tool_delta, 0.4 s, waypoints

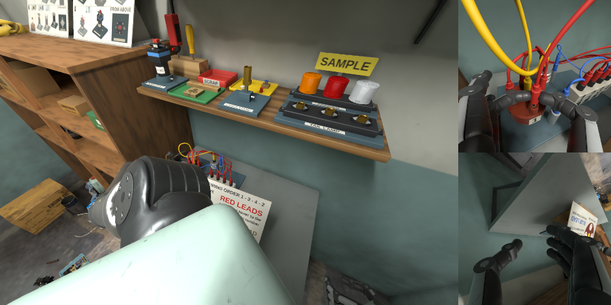R 323 618 85, -28 67 69, -95 -8 -30, 40, tips 0 -30 145, 23 28 147, 0 28 147, -23 28 147. L -221 683 643, 77 29 57, 60 0 -80, 8, tips 0 14 128, 23 -77 146, 0 -12 131, -23 -77 146. Base. Head 61 43. Camera 811, 0 68 73, 100 0 0

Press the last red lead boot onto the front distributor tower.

R500500500500500500499t500500500i500500500m500500500r500500500 L493501505500500500492t500492495i500500500m500513493r500500500 B500500500 E499500
